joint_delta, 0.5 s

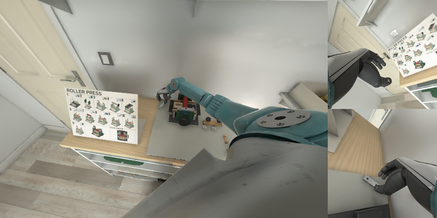R joints 42 39 -31 59 59 -50 -17, 586 -392 945, 1 1 -100, 97 25 1, 30, tips 15 25 124, 24 69 125, 6 70 126. L joints -1 65 9 131 60 -45 14, 450 294 1184, 43 -20 -88, -80 37 -47, 40, tips 15 -19 124, 24 -75 125, 6 -74 125. Torso joints 446. Base. Head -36 47. Camera 94 -47 1503, 55 -40 -73, -59 -81 0

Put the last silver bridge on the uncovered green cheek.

R524481501430534512419499t500501500 L500500500500501500500499t500500500i500501500m500500500 B500500500
